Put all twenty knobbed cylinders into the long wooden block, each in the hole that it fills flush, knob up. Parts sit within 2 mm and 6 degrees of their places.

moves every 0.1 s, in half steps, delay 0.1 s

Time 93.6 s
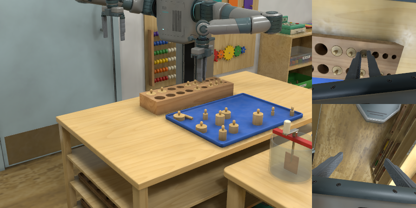C522 R441614789500600500576500435128e391558856 L559653723500600500566500575018e643583729

L506398476500500500516
L513414444
L520446411
L526480388
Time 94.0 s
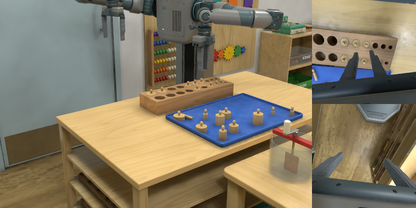C522 R441614789500600500576500435128e391558856 L560639715500600500566500575034e644580730

Re499504498 L529504380e492496495
L528518378
L527526380
L527532380
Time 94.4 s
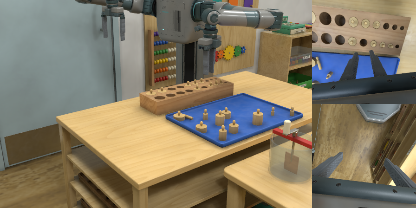C522 R442614789500600500576500435128e391558856 L565641693500600502566499575034e642580729

L527536380
L527538380
L527540380
L528542382
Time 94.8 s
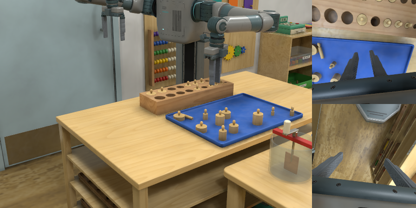C522 R441614789500600500576500435128e391558856 L570647672500600502566499575034e636582725

L528546382
L528546382
L528546387e426514464
L523538403e427508466
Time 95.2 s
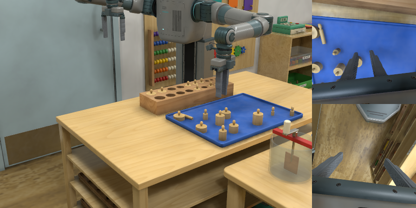C522 R441614789500600500576500435128e391558856 L574654654499600502566499575034e629584721

L517530427e439506474
L510516458e459506483
L506506481e481504494
Le490504497
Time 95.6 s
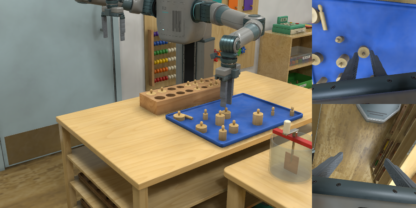C522 R441614789500600500576500435128e391558856 L577659642500600501566499575034e619585716

hold
hold
L499520503500500500490
L499538503
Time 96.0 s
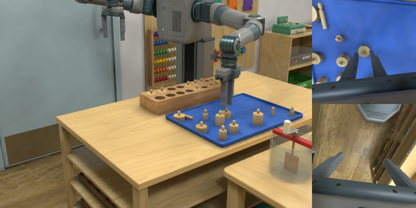C522 R441614789500600500576500435128e391558856 L577660641500600500566500575032e618586716

L499538503
L499522503
hold
hold
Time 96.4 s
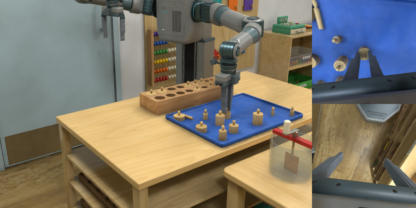C522 R441614789500600500576500435128e391558856 L577666641500600501566499575024e618588716

hold
L501498502498500501476
hold
hold
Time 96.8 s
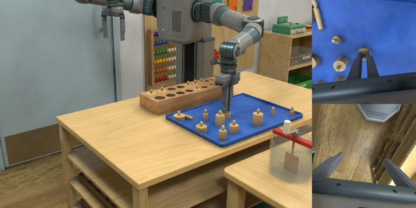C522 R441614789500600500576500435128e391558856 L577666641500600500566500575011e618588716

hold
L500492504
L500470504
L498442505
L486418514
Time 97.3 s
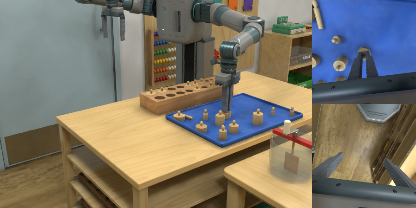C522 R441614789500600500576500435128e391558856 L577664641500600500566500575010e619586716

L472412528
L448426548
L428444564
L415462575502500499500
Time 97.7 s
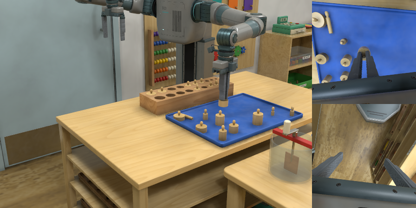C522 R442614789500600500576500435128e391558856 L573651645499600499566501575011e621583717

L411470581
L408476584
L408480584
L407482582e469492486
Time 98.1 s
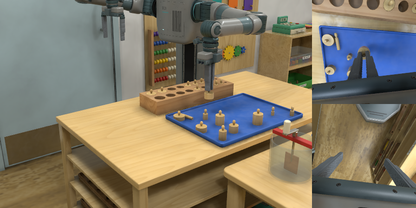C522 R441614789500600500576500435128e391558856 L558646658500600499566500575010e620582716

L407484582
L407484582
L411488581
L424490570
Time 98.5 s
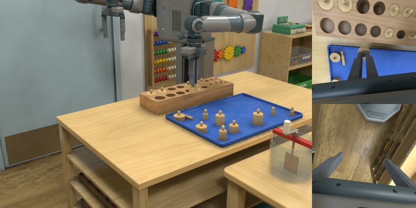C522 R441614789500600500576500435128e391558856 L541643672500600500566500575010e615580715

L441498554
L465506532
L483514517
L496512506
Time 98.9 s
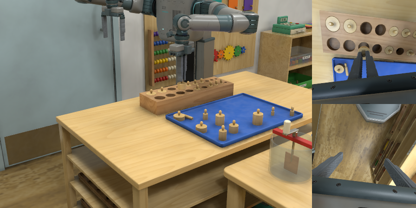C522 R441614789500600500576500435128e391558856 L530643682500600500566500575010e609581713

hold
hold
hold
L498510505
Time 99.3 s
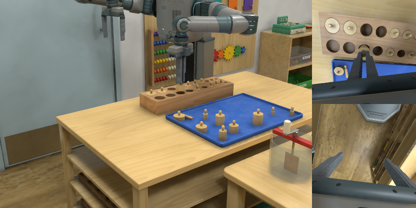C522 R442614789500600500576500435128e391558856 L529645682500600500566500575010e609582713

L497522508
L498528505
L499524503
L499516503
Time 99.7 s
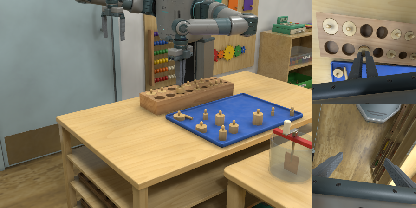C522 R441614789500600500576500435128e391558856 L529649683500600500566500575010e609583713

hold
hold
hold
hold
L501514502
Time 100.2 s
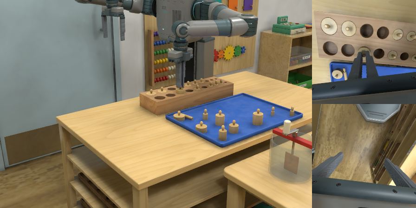C522 R441614789500600500576500435128e391558856 L529650683500600500566500575010e609584713

L501528502
L501530502
L501518502
L501506502
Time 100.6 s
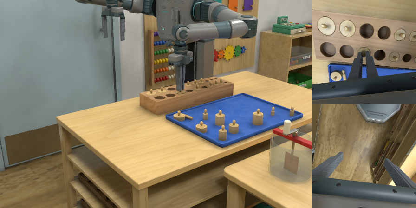C522 R441614789500600500576500435128e391558856 L529655683500600501566500575010e609585713

L501502502500500500510
L501502502499500498508
hold
hold
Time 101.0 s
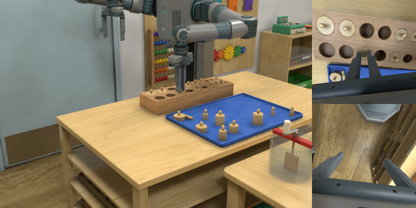C522 R441614789500600500576500435128e391558856 L529656682500600500566499575018e609586713

L499490503
L501466502e495482498
L504442494
L524442461
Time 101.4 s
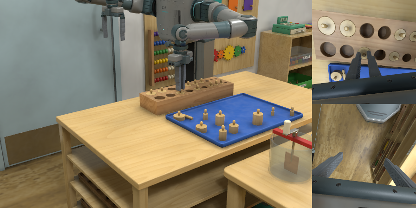C522 R441614789500600500576500435128e391557856 L529651682500600500566500575018e609583713

L542462426500500500515
L558492399
L562512387
L563528384498500501500
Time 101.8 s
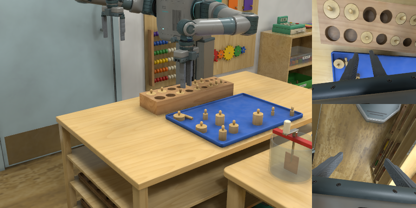C522 R442614789500600500576500435128e391558856 L538648667500600501566499575033e609582713

L564536386
L562542389
L561542391
L551538408
